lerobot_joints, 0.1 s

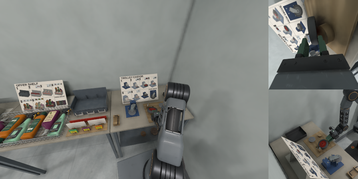R joints 34 44 138 -21 -67 91, 449 -185 888, 89 -20 -42, -41 12 -91, 30. Torso joints 543. Base. Camera 22 141 1582, 74 -23 -63, -30 -96 0
{"j1.pos": 33.7, "j2.pos": 44.5, "j3.pos": 137.8, "j4.pos": -20.9, "j5.pos": -67.2, "j6.pos": 90.6, "grip.pos": 32, "t1.pos": 543.2, "forward.pos": 0.0, "left.pos": 0.0, "turn_left.pos": 0.0}

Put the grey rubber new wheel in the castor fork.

{"j1.pos": 33.7, "j2.pos": 44.8, "j3.pos": 137.5, "j4.pos": -20.9, "j5.pos": -67.1, "j6.pos": 90.6, "grip.pos": 32, "t1.pos": 543.1, "forward.pos": 0.0, "left.pos": 0.0, "turn_left.pos": 0.0}
